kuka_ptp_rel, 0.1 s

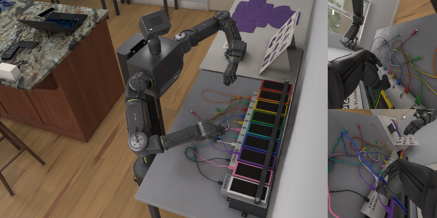R joints 64 52 -61 103 102 -71 -65, 495 -152 137, 23 5 -97, -23 97 0, 2, tips 15 28 91, 15 49 92, 5 38 52, -9 35 47, -18 35 43. L joints 98 76 -94 130 112 -54 -59, 401 180 196, 34 -6 -94, 18 98 0, 15, tips 14 -20 91, 14 -59 92, 6 -37 62, -8 -34 56, -17 -33 50. Torso joints 741. Base. Camera 957 -1023 1370, -47 53 -71, 81 57 -11

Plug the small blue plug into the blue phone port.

R: PTP_REL {A1 1.00, A2 -0.98, A3 -1.85, A4 -1.13, A5 0.64, A6 0.86, A7 -0.97}
R: GRIP(0.5)
L: PTP_REL {A1 -0.02, A2 0.01, A3 -0.02, A4 0.06, A5 -0.07, A6 0.04, A7 0.05}
L: GRIP(15.1)
